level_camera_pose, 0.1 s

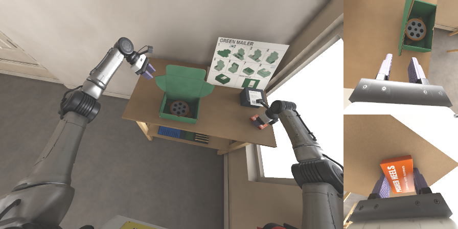R 559 672 292, 0 100 0, 88 0 48, 54. L -120 473 501, 62 78 -13, -21 0 -98, 40. Base. Head 12 63. Camera 690, 0 89 46, 100 0 0
R640668323500600500588500548054 L470618375562578487479500402040 B500500500 E500500

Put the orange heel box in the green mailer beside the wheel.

R640662323500600500588500547051
